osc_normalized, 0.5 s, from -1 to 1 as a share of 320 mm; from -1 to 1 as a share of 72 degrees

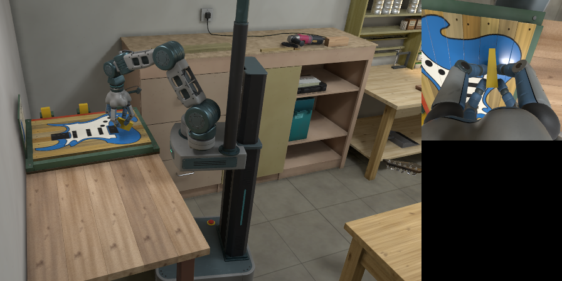R 393 -97 952, -4 -6 -100, 42 90 -7, 28, tips 0 -21 157, 23 0 157, 0 25 157, -24 0 157. Base. Camera 283 1530 1770, -16 -86 -49, -99 16 6

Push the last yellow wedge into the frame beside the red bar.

[0.044, -0.436, 0.023, 0.129, -0.295, -0.050, 0.84, 0.000, 0.000, 0.000, 0.000, 0.000, 0.000, 0.000, 0.000, 0.000, 0.000, 0.000, 0.000, 0.000, 0.000, 0.000]
